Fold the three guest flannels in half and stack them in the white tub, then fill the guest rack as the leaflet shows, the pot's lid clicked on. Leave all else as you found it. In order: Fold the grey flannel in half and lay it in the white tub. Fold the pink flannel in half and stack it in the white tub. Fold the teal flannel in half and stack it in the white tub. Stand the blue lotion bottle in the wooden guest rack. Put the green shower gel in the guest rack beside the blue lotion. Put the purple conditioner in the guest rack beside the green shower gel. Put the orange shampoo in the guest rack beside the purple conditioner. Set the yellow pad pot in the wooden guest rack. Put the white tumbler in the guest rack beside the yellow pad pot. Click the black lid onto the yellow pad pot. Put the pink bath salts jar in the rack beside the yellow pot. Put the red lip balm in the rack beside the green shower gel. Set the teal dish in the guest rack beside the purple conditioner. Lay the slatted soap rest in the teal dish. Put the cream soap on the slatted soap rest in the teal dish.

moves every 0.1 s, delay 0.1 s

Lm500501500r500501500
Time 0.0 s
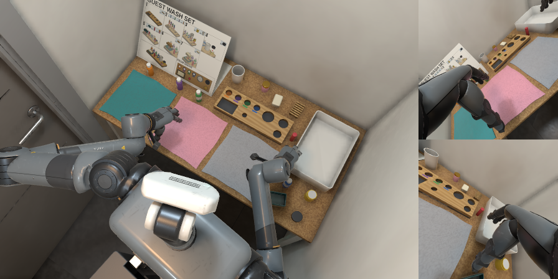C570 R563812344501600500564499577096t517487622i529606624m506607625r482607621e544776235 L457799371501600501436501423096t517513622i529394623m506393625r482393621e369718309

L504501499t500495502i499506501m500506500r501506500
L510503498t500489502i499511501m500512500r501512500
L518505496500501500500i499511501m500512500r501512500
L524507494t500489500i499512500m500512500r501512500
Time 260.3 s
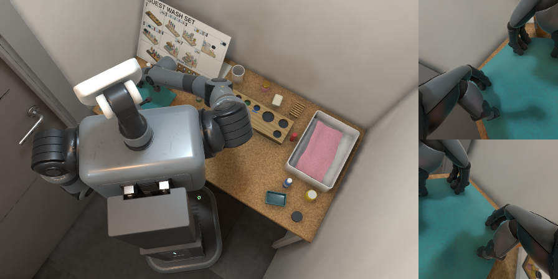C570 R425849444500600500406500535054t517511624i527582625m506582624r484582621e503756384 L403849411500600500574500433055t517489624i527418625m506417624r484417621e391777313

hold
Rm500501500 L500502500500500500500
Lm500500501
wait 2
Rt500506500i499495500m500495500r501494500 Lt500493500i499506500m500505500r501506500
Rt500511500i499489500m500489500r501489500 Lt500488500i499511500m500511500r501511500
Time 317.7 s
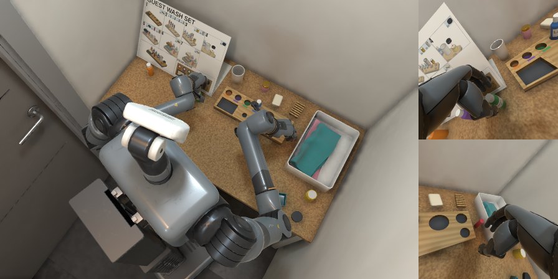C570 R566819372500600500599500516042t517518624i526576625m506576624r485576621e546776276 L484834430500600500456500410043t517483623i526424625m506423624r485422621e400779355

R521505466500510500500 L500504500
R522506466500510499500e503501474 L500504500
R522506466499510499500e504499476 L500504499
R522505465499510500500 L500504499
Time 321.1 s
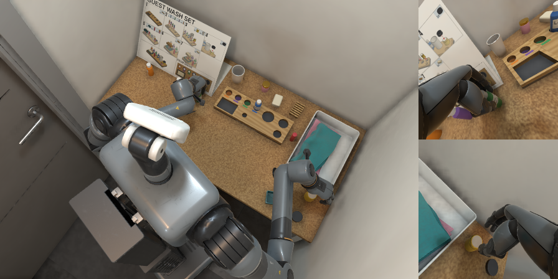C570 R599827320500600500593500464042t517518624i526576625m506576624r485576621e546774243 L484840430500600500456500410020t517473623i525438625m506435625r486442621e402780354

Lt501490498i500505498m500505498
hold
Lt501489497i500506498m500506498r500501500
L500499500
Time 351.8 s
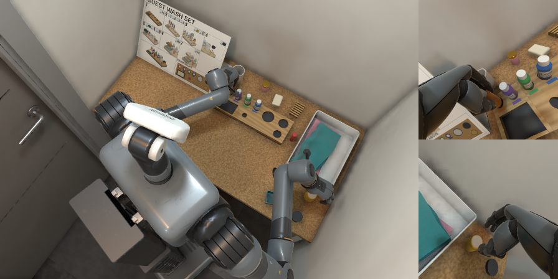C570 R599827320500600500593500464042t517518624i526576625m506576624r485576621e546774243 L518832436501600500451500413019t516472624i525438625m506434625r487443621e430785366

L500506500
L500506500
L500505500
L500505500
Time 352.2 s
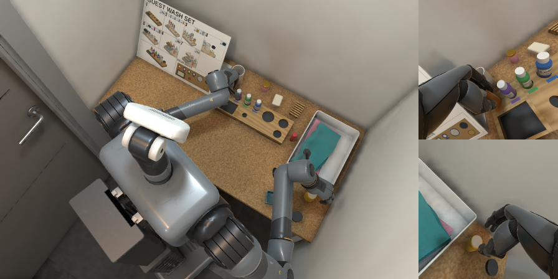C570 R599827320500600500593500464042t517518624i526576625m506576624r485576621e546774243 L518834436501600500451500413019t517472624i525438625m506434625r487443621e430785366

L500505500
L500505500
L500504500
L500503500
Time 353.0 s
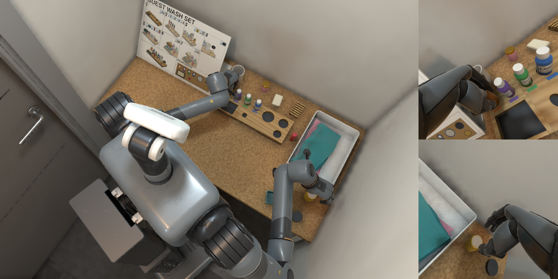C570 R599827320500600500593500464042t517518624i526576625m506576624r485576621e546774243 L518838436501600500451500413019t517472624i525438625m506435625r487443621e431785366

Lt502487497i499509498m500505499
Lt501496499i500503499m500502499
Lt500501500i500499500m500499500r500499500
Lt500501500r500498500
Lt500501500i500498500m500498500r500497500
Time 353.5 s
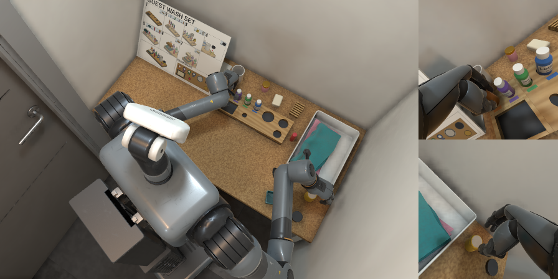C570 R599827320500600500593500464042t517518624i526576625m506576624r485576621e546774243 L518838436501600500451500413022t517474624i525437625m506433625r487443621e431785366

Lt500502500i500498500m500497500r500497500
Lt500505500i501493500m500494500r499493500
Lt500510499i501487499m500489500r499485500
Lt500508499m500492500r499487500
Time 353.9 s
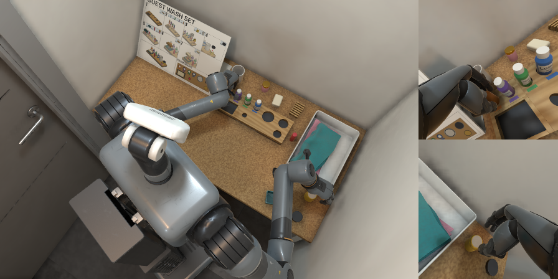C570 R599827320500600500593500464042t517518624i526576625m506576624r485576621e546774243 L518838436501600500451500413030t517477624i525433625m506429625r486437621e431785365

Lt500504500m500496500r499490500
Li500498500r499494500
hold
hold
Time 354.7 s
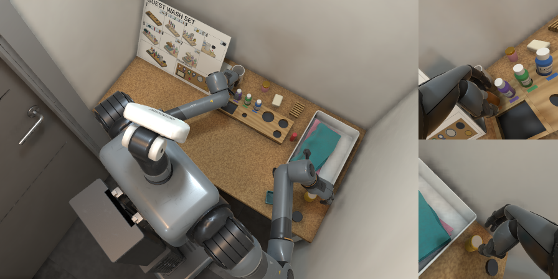C570 R599827320500600500593500464049t517514624i527580625m506580625r484580621e546774243 L518836436501600500451500413052t517487624i527419625m506419625r484419621e430785366

R500503500 L499482500t500512500m500488500e496498505
R500504501 L500478500
R500504501 L500476500
R501504500 L501476501500501501500i500499500
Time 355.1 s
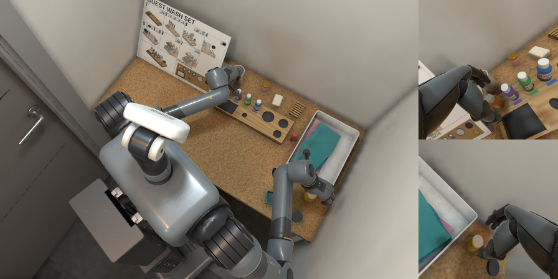C570 R599829320500600500593500464058t517510624i527584625m506584625r484584621e545774243 L518828436501600500451500413074t516499624i528408625m506407625r483407621e429784367

R501506500 L503479502501502502500
R500510500 L507485505503504505500
R500514500 L511492508504506507500
R500516500 L513496512505507508500
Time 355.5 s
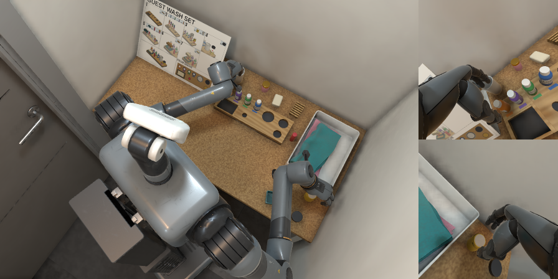C570 R600832320500600500593500464058t517510624i527584625m506584625r484584621e545775244 L520820437496600503447500415075t516499624i528407625m506407625r483407621e431784370

R500516501 L513500514505507507500
R500514500 L510502518504506505500
R500511500 L507504521502505503500
R499510500 L506504523501504502500
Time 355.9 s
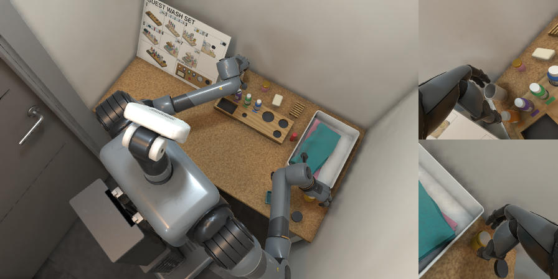C570 R600839320500600500593500464058t517510624i527584625m506584625r484584621e544776245 L525821446487599510439500421075t516499624i528407625m506407625r483407621e438780378

R499510500 L505505523502503501500
R500510500 L504504521502503501500
R500508500 L503503517501503501500
R500505500 L503502512
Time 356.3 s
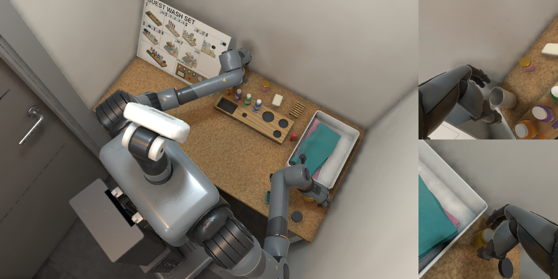C570 R600843321500600500593500464058t517510624i527584625m506584625r484584621e543777247 L527822455485598513435500424075t516499624i528407625m506407625r483407621e442777384

R500503499 L502502508501501500500
hold
L500500501
R500500500
hold
Rt500503500i500498500m500497500r500497500
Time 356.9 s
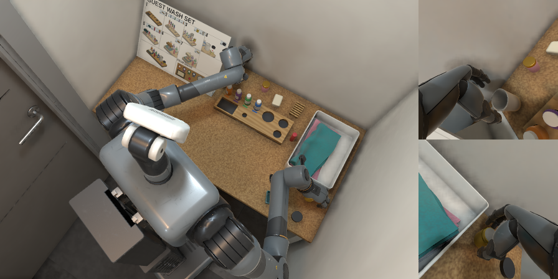C570 R600844320500600500593500464058t517510624i527584625m506584625r484584621e543777247 L527823457485598514434500424075t516499624i528407625m506407625r483407621e443776385

Rt500505500i500496500m500495500r500495500
Rm500495500
Rt500504500i500495500m500495500r500495500
Rt500503500i500495500m500495500r500495500
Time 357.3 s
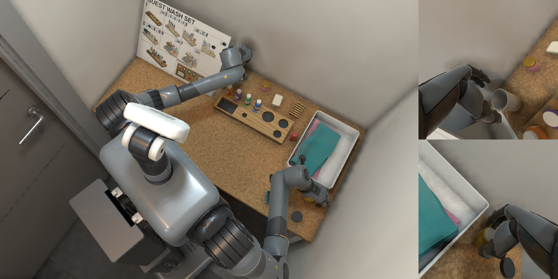C570 R600844320500600500593500464048t517515624i527580625m506579625r485579621e543777247 L527823457485598514435500424075t516499624i528407625m506407625r483407621e443776385

Rt500504500i500495500m500495500
Ri499494500m500495500r500496500
Rt500504500i499494500m500495500r500496500
Rt500505500i499494500m500495500r500496500
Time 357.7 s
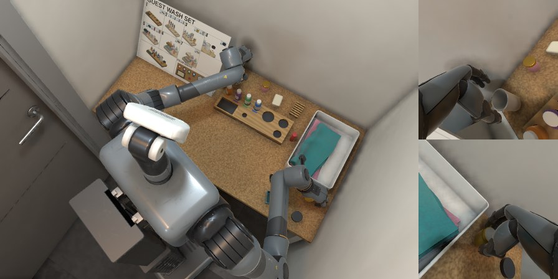C570 R600844320500600500593500464039t517518624i526574625m506574625r485574621e543777247 L527823457485598514435500424075t516499624i528407625m506407625r483407621e443776385

Rt500500499i499494500m500500499r500496500
Rt500504499i500497499m500499499r501494500
Rt501511498i500495498m500498499
Rt501515498i500495499m500496500
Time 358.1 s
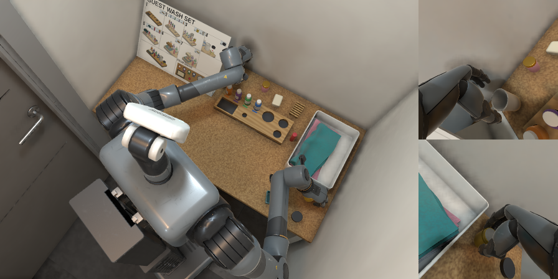C570 R600844320500600500593500464037t516518624i526570625m506572624r486568621e543777247 L527823457485598514435500424075t516499624i528407625m506407625r483407621e443776385

Rt501511499m500497500
Rt501511498i499493499m500496499
hold
hold
R499493500
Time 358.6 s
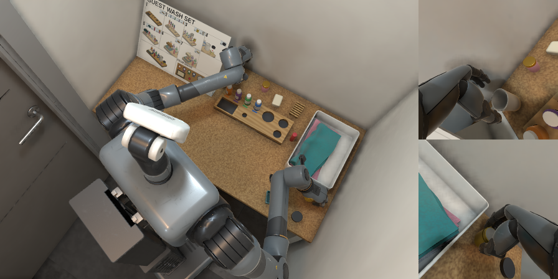C570 R600844320500600500593500464035t516520624i526571625m506573624r486566621e543777247 L527823457485598514435500424075t516499624i528407625m506407625r483407621e443776385

R499485500e504497496 L500501500
R499477500e505496494 L500502499
R498471501e504496494 L501503499
R497467502500499500500e504496495 L501503499
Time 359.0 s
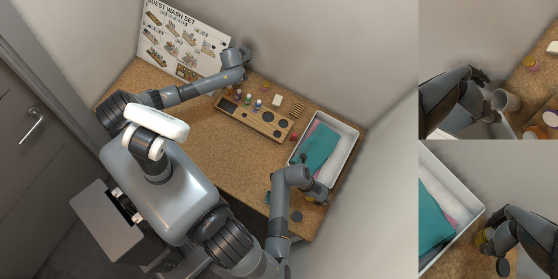C570 R599838321500600500593500464035t516520623i526571625m506573624r486566621e544776245 L527823457485598514435500424075t516499624i528407625m506407625r483407621e443776384

R495467505500498500500t502512498i499492498m500495499e504496498 L501503500
R492473511500496500500t502514498i499491498e504498503 L501504500
R489480518499494500500t502512498i499492498e505500508 L501504500
R486488526499492500500t501511499i500494499m500496499e505502514 L500504499
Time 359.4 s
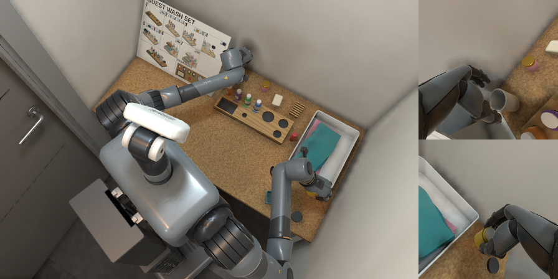C570 R597825323500600501595500467035t517520623i526570625m506572625r486566621e546774244 L528825457485598514435500424075t516499624i528407625m506407625r483407621e443776384

R484493532500490500500t501511498e504502517 L500504500
R482497535500488501500e503502519 L500505500
R482499535500488501500e503502520 L500504500
R481499536500488500500e503501521 L500504500
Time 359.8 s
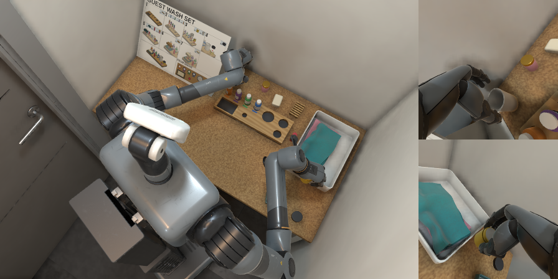C570 R589821338500600499599500484035t517520624i526571625m506572625r486566621e548775253 L528827457485598514434500424075t516499624i528407625m506407625r483407621e444777384

R481499536501488500500e503501521 L500504500
R482499536501487500500 L500504500
R483499535500487500500 L500504500
R485499534500488500500i499493498 L500504500
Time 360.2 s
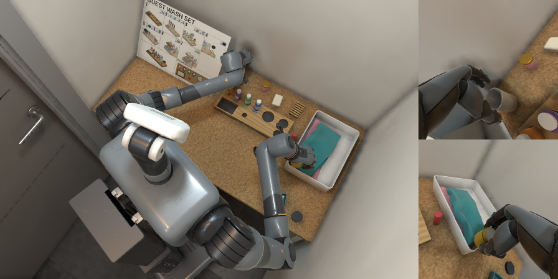C570 R581821353500600499600500503035t517520624i526571625m506572625r486566621e549776263 L528829457485598514435500424075t516499624i528407625m506407625r483407621e444777384

R487501533501488501500 L500504499
R491502532501487501500t501512498m500495498 L500504499
R495502530501486500500 L500504500
R496503529501485500500t502513498i499492499e507492516 L500504500
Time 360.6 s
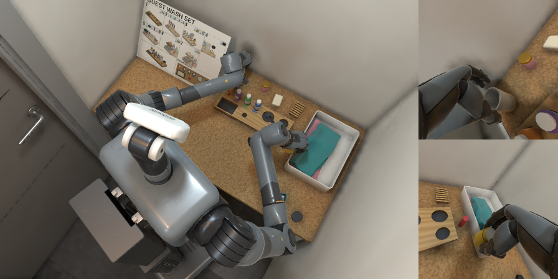C570 R576822368500600500598500521035t516520624i526570625m506572624r486566621e550775272 L528831457485598513435500424075t516499624i528407625m506407625r483407621e444777383

R497504528500486500500t502515497i499492498m500495499e508491516 L500504500
R498504528500486500500t502516497i499491498 L500504500
R498504529501486500500 L500504500
R498504529501486500500m500494498 L499504500
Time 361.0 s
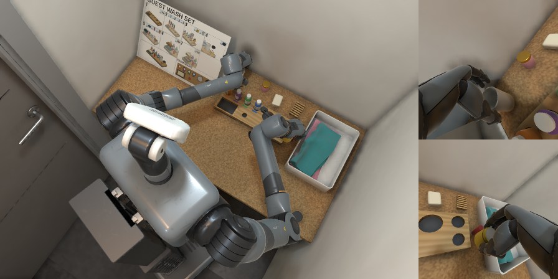C570 R575823379500600499592500540035t517520624i526570625m506572624r486566621e552772278 L528832457485598514435500424075t516499624i528407625m506407625r483407621e445777383

R499505528501486500500 L499504500
R500508527501486500500 L500504500
R501512525501487500500 L501504500
R502516520501489501500 L500505500
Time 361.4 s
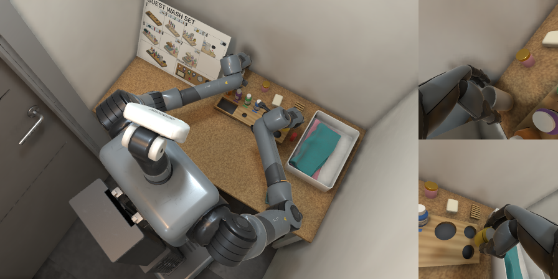C570 R575827393500600500580500560035t517520624i526570625m506572624r486566621e552768288 L528834457485598514435500424075t516499624i528407625m506407625r483407621e445777383

R503517515500492501500 L500505499
R503514510500494500500 L500504499
R502510507501496500500
R502505503
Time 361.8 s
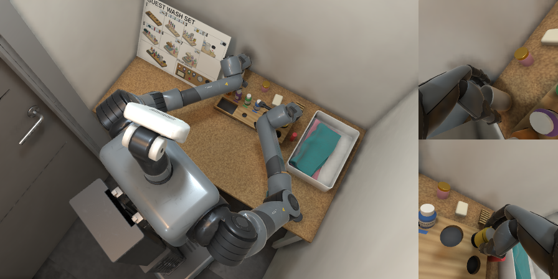C570 R576833398500600499573501568035t517520624i526570625m506572624r486566621e551767293 L528836457485598514435500424075t516499624i528407625m506407625r483407621e445777383

Rt501511498i500494499m500496499 L500500500
hold
hold
hold
R500501500
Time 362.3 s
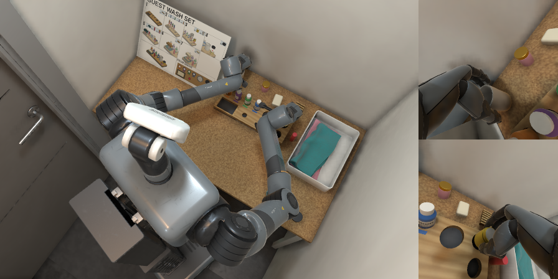C570 R576834399500600500572500569035t517520624i526571625m506572624r486566621e551767294 L528837457485598514435500424075t516499624i528407625m506407625r483407621e445777383

R500502499
R499503499
R500504499
R500504499
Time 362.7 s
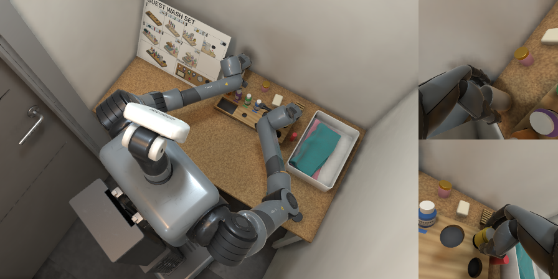C570 R576835399500600500572500569035t517520624i526571625m506572624r486566621e550767294 L528836457485598514435500424075t516499624i528407625m506407625r483407621e445777383

R500505500
R500506500
R500505500
R500505499
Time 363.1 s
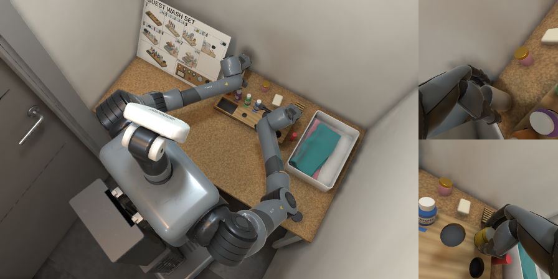C570 R576838399500600500572500569035t517520624i526571625m506572624r486566621e549767294 L528837457485598514435500424075t516499624i528407625m506407625r483407621e445777383

R499505500
R500506500
R500505500
R500504500
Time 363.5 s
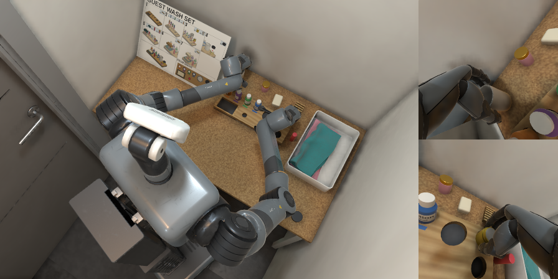C570 R576840399500600500572500569035t517520624i526571625m506572624r486566621e549768295 L528836457485598514435500424075t516499624i528407625m506407625r483407621e445777383

R500504500
R500503499
R500502500
hold
